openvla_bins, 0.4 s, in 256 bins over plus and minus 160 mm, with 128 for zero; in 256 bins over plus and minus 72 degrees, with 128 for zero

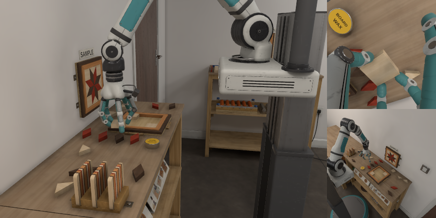R -166 43 1031, 3 95 30, -100 2 3, 52, tips 0 -34 146, 95 -31 142, 19 27 146, -20 28 146, -100 -33 140. Base. Camera 465, 0 -95 -30

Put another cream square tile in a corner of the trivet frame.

127 119 198 127 202 150 60 128 128 128 128 128 128 129 128 128 128 128 128 128 128 128 128 128 128
